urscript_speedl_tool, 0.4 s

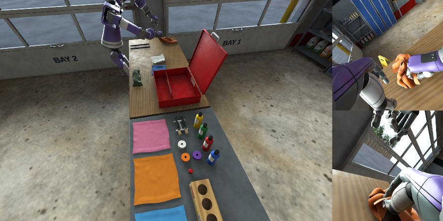R -87 816 1989, 26 89 38, 50 -46 74, 0, tips 16 41 123, 18 54 124, 7 45 62, -10 43 56. L -157 686 2059, 0 100 0, -100 0 -7, 25, tips 15 -19 124, 15 -74 125, 6 -43 74, -10 -40 66. Base. Camera 1734, -1 76 64, 100 2 0

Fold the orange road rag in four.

speedl(in_tool([0.002, -0.004, -0.080, 0.25, 0.00, 0.00]), a=5) # right
rq_move(255) # right
set_thumb([0.000, 0.000, 0.000]) # right
set_index([0.000, 0.000, 0.000]) # right
set_middle([0.000, 0.000, 0.000]) # right
set_ring([0.000, 0.000, 0.000]) # right
speedl(in_tool([0.000, 0.000, 0.000, 0.00, 0.00, 0.00]), a=5) # left
rq_move(190) # left
set_thumb([0.000, 0.000, 0.000]) # left
set_index([0.000, 0.000, 0.000]) # left
set_middle([0.000, 0.000, 0.000]) # left
set_ring([0.000, 0.000, 0.000]) # left
set_base([0.000, 0.000, 0.000])
